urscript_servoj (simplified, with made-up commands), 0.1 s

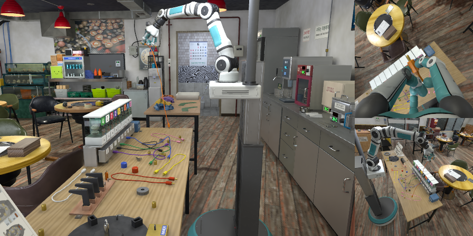R joints 36 17 76 19 52 139, 657 -358 1543, 63 -14 -77, -77 -1 -63, 39, tips 0 28 100, 13 -1 144, 16 22 108, -16 22 109, -14 -2 144. Torso joints 919. Base. Camera 183 1751 1418, 10 -97 -21, -99 -11 -1
servoj([0.6340, 0.2885, 1.3217, 0.3340, 0.9031, 2.4290])
rq_move(192)
set_thumb([0.000, 0.028, 0.100])
set_index([0.013, -0.001, 0.144])
set_middle([0.016, 0.022, 0.108])
set_ring([-0.016, 0.022, 0.109])
set_little([-0.014, -0.002, 0.144])
set_torso([0.919])
set_base([0.000, 0.000, 0.0000])

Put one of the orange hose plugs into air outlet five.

servoj([0.6284, 0.3048, 1.2288, 0.3170, 0.9675, 2.4634])
rq_move(193)
set_index([-0.002, 0.001, 0.134])
set_little([0.001, -0.001, 0.135])
set_base([0.000, 0.000, -0.0001])
